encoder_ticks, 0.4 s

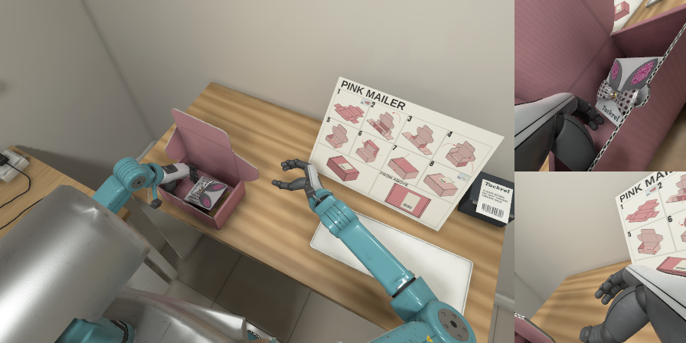R joints 50 52 -59 108 38 -21 106, 562 -110 125, 17 92 -36, 97 -22 -11, 49, tips 14 15 125, 21 79 126, 4 79 125. L joints 31 31 -25 109 36 -74 0, 520 194 17, 5 5 -100, -85 53 -1, 64, tips 14 -6 124, 21 -85 125, 4 -85 126. Torso joints 264. Base. Camera 89 -201 873, 52 18 -83, 24 -97 -6
2619,2636,1371,3273,2475,1810,3255,49,14,15,125,21,79,126,4,79,125,2401,2402,1760,3285,2453,1201,2051,64,14,-6,124,21,-85,125,4,-85,126,264,0,0,2048

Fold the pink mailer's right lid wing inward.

2552,2496,1460,3258,2314,1705,3355,49,15,14,125,21,79,126,4,79,125,2384,2403,1759,3275,2449,1228,2042,49,16,-12,125,21,-86,126,4,-85,126,264,0,0,2048
